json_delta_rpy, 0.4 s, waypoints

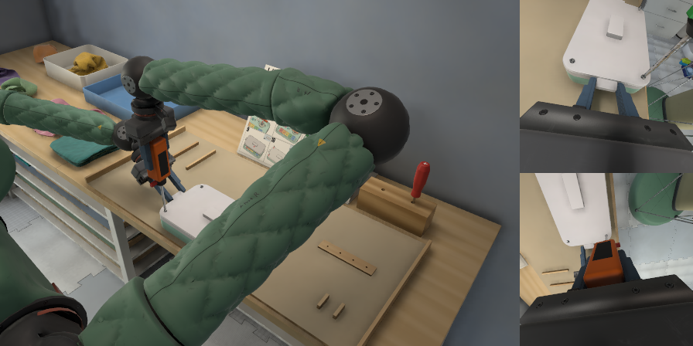R 500 150 217, 0 -1 -100, -99 -13 0, 42. L 565 190 53, 5 -82 -57, -100 -6 0, 36. Camera 33 -596 802, 60 54 -59, 67 -74 1

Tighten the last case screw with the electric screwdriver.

{"right": {"position": {"x": 0.7, "y": -7.7, "z": 18.7}, "rotation": {"roll": -0.1, "pitch": 0.0, "yaw": 2.7}, "grip": 0.29}, "left": {"position": {"x": 0.1, "y": 0.2, "z": -0.4}, "rotation": {"roll": 0.1, "pitch": 0.2, "yaw": 0.3}, "grip": 0.24}}
